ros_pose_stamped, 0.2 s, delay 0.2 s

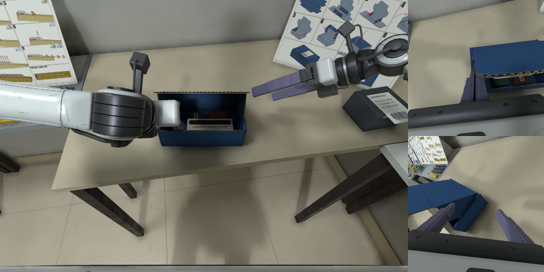R 563 -177 919, 28 73 -62, 48 -67 -57, 112. L 499 110 909, 68 -1 -73, 2 -100 3, 2. Base. Head 0 54. Camera 143 0 1298, 59 0 -81, 0 -100 0
right_pose: {position: {x: 0.5630, y: -0.1766, z: 0.9189}, orientation: {x: -0.883, y: -0.174, z: -0.233, w: 0.367}}
right_gripper: {position: 0.1117}
left_pose: {position: {x: 0.4991, y: 0.1101, z: 0.9085}, orientation: {x: 0.931, y: 0.012, z: 0.365, w: 0.010}}
left_gripper: {position: 0.0020}
base: {forward: 0.0000, left: 0.0000, turn_left: 0.000}
head: {pan: -0.001, tilt: 0.941}

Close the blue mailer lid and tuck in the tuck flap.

right_pose: {position: {x: 0.6014, y: -0.1189, z: 0.9230}, orientation: {x: -0.824, y: -0.237, z: -0.180, w: 0.482}}
left_pose: {position: {x: 0.4991, y: 0.1100, z: 0.9068}, orientation: {x: 0.933, y: 0.012, z: 0.359, w: 0.012}}
left_gripper: {position: 0.0000}
base: {forward: 0.0002, left: 0.0000, turn_left: 0.000}
